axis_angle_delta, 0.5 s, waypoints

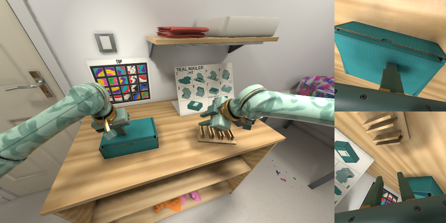R 529 -263 137, 62 23 -75, -74 48 -47, 30. L 578 71 101, 27 -18 -95, 5 98 -17, 0. Base. Head -15 36. Camera 216 -23 445, 78 -21 -59, -26 -97 0

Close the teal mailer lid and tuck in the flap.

right position: -0.4 -12.1 -0.4; rotation: -0.67 -0.52 0.53 16.6; gripper: 4.3
left position: -0.3 0.0 -2.0; rotation: 0.16 0.97 -0.17 0.4
base: 0.0 0.0 0.0
